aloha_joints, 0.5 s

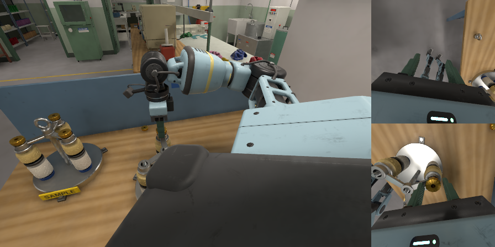R joints 88 85 -57 120 -87 99 2, 373 -436 223, 0 0 -100, 54 -84 0, 46. L joints 125 56 -81 120 -73 104 -96, 398 253 316, 0 1 -100, 31 -95 -1, 64. Torso joints 451. Base. Head -66 38. Camera 123 -79 578, 32 -72 -61, -91 -41 0
[2.186, 0.977, -1.415, 2.087, -1.272, 1.815, -1.673, 0.58, 1.535, 1.485, -1.003, 2.089, -1.523, 1.726, 0.032, 0.42, 0.451, 0.000, 0.000, 0.000, -1.149, 0.660]

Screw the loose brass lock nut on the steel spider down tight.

[2.187, 0.977, -1.414, 2.087, -1.271, 1.816, -1.672, 0.58, 1.621, 1.491, -1.091, 2.088, -1.514, 1.716, -1.017, 0.42, 0.450, 0.000, 0.000, 0.000, -1.149, 0.660]
